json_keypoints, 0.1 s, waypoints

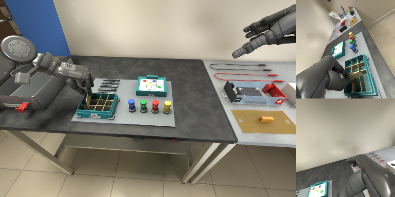R 498 -226 312, 50 55 -67, 81 -58 13, 96, tips 15 -12 123, 21 106 124, 4 106 125, -13 107 122, -28 104 102. L 557 237 87, 7 -8 -99, -28 96 -9, 0, tips 15 -39 124, 17 -52 126, 6 -45 63, -10 -42 56, -22 -41 51. Camera 184 0 436, 70 0 -71, 0 -100 0
{"right": {"points": [438.1, -292.1, 392.9, 450.9, -192.9, 304.9, 544.6, -259.6, 319.7], "thumb": [14.9, -12.0, 123.1], "index": [21.1, 105.6, 124.2], "middle": [3.9, 106.3, 125.3], "ring": [-12.6, 106.7, 121.6], "little": [-28.2, 104.4, 102.2]}, "left": {"points": [548.8, 246.3, 206.5, 554.0, 246.4, 86.2, 559.6, 227.2, 88.1], "thumb": [15.2, -39.5, 124.3], "index": [16.6, -51.5, 125.6], "middle": [6.2, -44.7, 63.3], "ring": [-10.3, -41.8, 56.2], "little": [-21.8, -41.0, 51.1]}}

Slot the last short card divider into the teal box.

{"right": {"points": [437.9, -293.0, 393.0, 450.8, -193.7, 305.0, 544.5, -260.4, 320.0]}, "left": {"points": [541.8, 250.1, 206.0, 547.9, 249.4, 85.8, 550.7, 229.7, 87.7], "thumb": [16.0, -49.2, 121.6], "index": [18.5, -42.3, 122.8], "middle": [6.2, -44.7, 63.2], "ring": [-9.6, -41.3, 56.4], "little": [-21.3, -41.0, 50.9]}}
